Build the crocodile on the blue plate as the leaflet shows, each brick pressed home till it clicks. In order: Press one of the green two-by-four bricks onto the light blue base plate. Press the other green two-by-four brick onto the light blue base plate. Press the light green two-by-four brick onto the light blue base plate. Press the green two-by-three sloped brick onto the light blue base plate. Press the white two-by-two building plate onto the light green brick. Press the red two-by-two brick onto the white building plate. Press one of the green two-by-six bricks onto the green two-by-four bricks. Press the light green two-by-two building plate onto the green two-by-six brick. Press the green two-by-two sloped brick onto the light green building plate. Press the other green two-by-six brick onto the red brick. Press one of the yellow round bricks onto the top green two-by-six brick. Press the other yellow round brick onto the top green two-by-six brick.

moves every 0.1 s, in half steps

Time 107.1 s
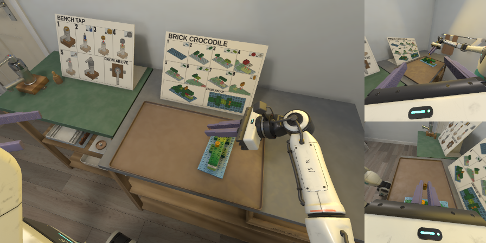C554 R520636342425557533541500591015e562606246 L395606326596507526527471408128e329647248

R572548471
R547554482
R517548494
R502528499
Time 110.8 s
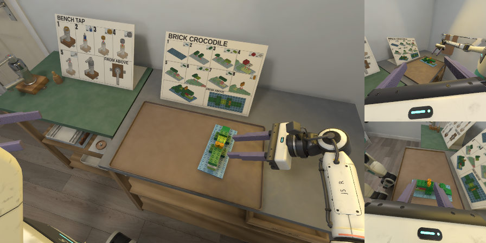C554 R539640328427560532539499592066e568606235 L395606326596507526527471408128e329647248

R566502420496496495500
R563510424496496495500
R547518440497496497500
R531522462497496497500
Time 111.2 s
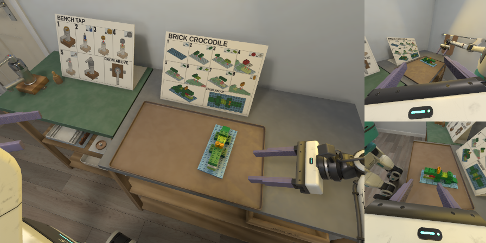C554 R552642312428563529537499593081e571605224 L395606325596507526527472408128e329647248

R515516482
hold
R500502500500500500500
hold
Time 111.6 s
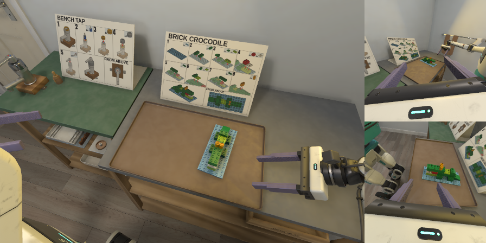C554 R554644310428564527536500593081e571605223 L395606326596507526527471408128e329647248

hold
hold
hold
hold
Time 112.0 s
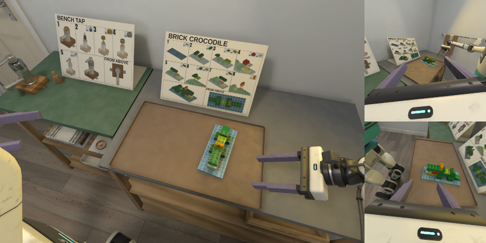C554 R554644310428564527536500593081e571605223 L395606326596507526527471408128e329647248

hold
hold
hold
hold
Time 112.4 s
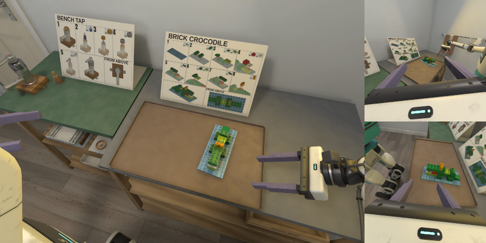C554 R554644310428564527536500593081e571605223 L395606326596507526527471408128e329647248

done
